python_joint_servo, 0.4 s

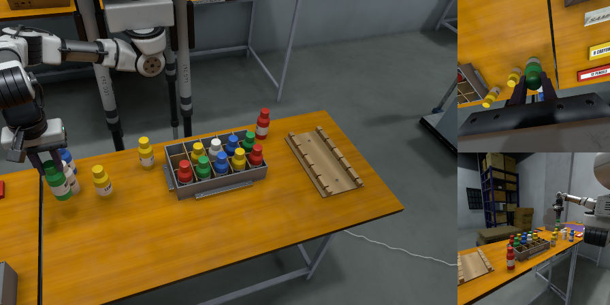R joints 83 109 -74 88 -71 106 11, 660 -300 208, 0 0 -100, -1 -100 0, 27. Torso joints 595. Base. Camera 1255 -124 824, -62 28 -73, 34 94 6
arm.servo_j([1.445, 1.905, -1.292, 1.536, -1.234, 1.845, 0.197])
arm.gripper.move(0.027)
torso.move(0.595)
base.move(0.000, 0.000, 0.000)

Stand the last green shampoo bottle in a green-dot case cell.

arm.servo_j([1.422, 1.981, -1.207, 1.681, -1.104, 1.857, 0.414])
arm.gripper.move(0.022)
